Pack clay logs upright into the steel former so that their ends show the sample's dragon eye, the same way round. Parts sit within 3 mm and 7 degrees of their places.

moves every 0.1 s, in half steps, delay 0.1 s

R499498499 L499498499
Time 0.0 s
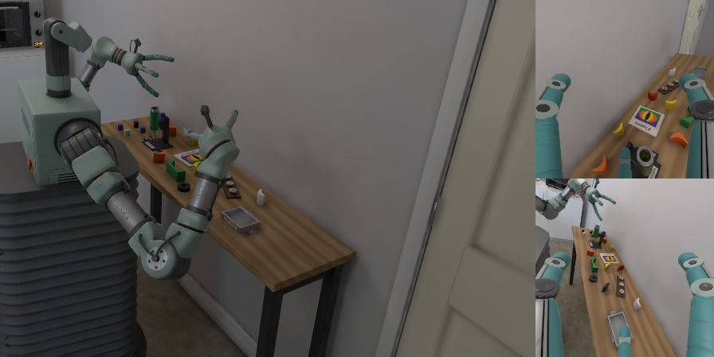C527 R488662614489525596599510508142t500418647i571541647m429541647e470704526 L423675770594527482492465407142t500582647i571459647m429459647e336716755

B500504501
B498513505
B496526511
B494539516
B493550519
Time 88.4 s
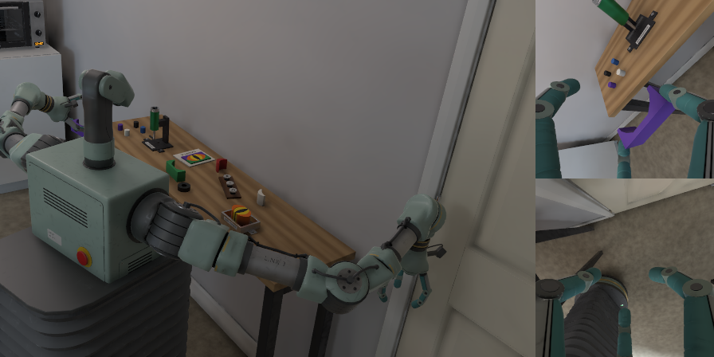C527 R614721538497600502490502401070t500457647i538522647m463522647e567686491 L360714742556551565548543424110t500557645i561465646m447468646e333691634

L577492444500504500500
L591492433
L601494427501504499500
L606496423501504499500
L606498420500506500500
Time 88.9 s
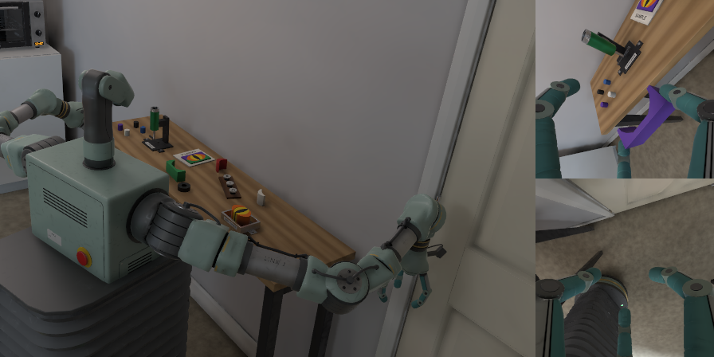C527 R614721538497600502490502401070t500457647i538522647m463522647e567686491 L381713728558551564547544423110t500557645i561465646m447468646e322686624

L606498420500506500500e485468490
L604496421500506500500e496474501
L604496421e501478507
L601496421500504500500e510492513
L601496421500504500500e521532516
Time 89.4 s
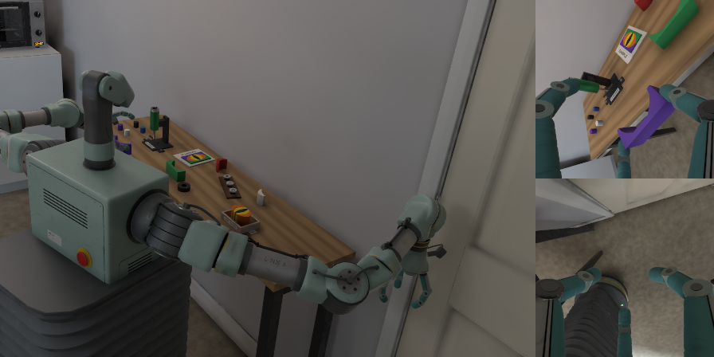C527 R614721538497600502490502401070t500457647i538522647m463522647e567686491 L403713712559551562544544422110t500557645i561465646m447468646e320681623

L600496422
L601498424500504500500
L601496424
L603494425500504500500
L603494425499504499500
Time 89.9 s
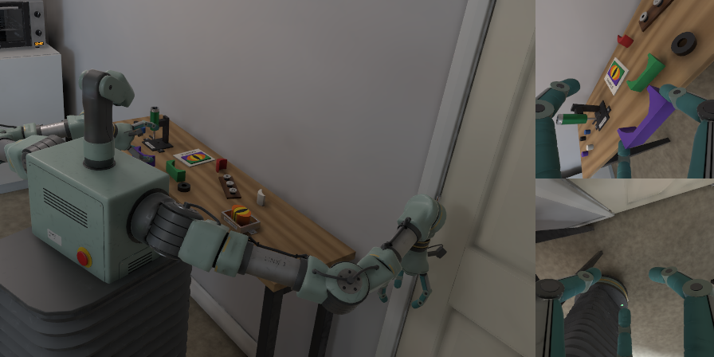C527 R614721538497600502490502401070t500457647i538522647m463522647e567686491 L427713694561552561542544421110t500557645i561465646m447468646e328694628

L603496425500504500500
L603496425500504500500
L601498424500504500500
L601498424500504500500
L601500424500504500500
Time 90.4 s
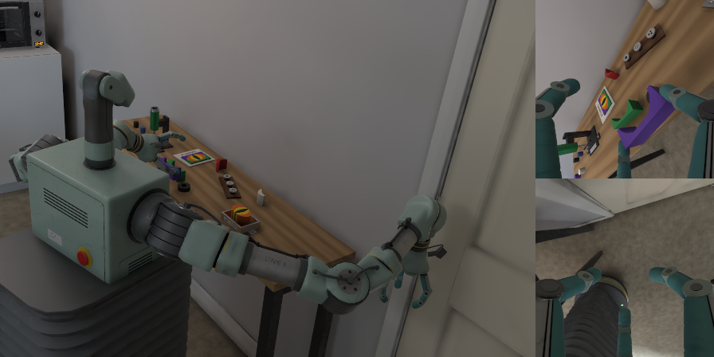C527 R614721538497600502490502401070t500457647i538522647m463522647e567686491 L454713675563552559539544419110t500557645i561465646m447468646e355714637

L603500425500504500500
L601500427500504500500
L600498425
L600498425500504500500
L600498425
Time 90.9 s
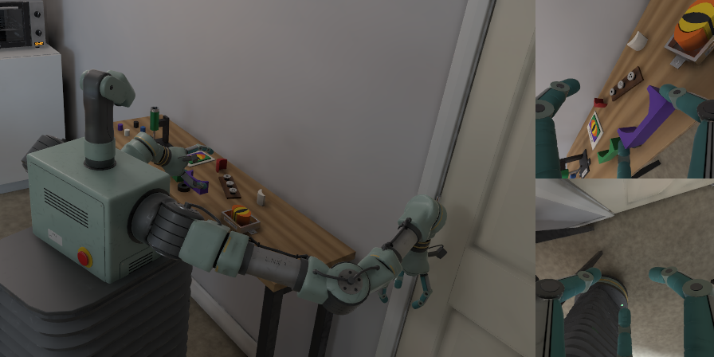C527 R614722538497600502490502401070t500457647i538522647m463522647e567686491 L479713657564552557537545418110t500557645i561465646m447468646e387724638

L601500427500504503500
L600500425
L596502429500504500500e616512463
L588506433e596508462
L565510450e566504471
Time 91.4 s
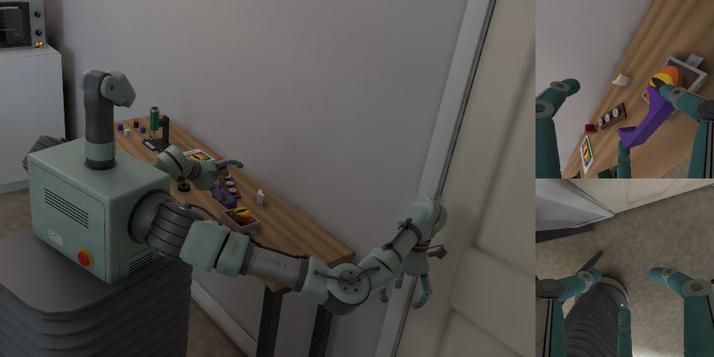C527 R614722538497600502490502401070t500457647i538522647m463522647e567686491 L503715640565552555534545417110t500557645i561465646m447468646e416729630

L541510467500502500500
L517508484
hold
hold
hold
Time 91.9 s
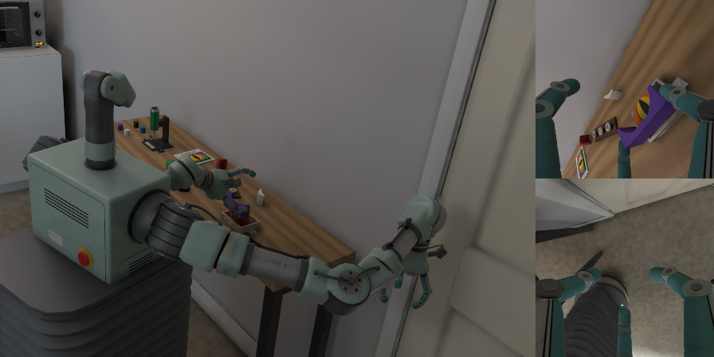C527 R614721538497600502490502401070t500457647i538522647m463522647e567686491 L508717636565552555533545417110t500557645i561465646m447468646e421730627

hold
hold
L496498501
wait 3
L496514504496500496500
L495530510493498493500
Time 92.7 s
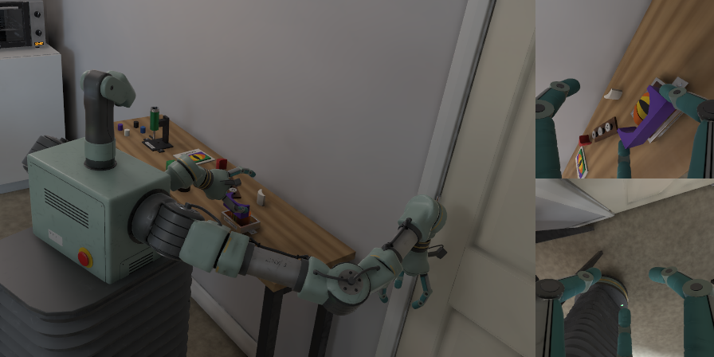C527 R614722538497600502490502401070t500457647i538522647m463522647e567686491 L508717636566552554533545417110t500557645i561465646m447468646e420730627

L498532513493498493500
L504522510
L504512507
L503508503
L499506501
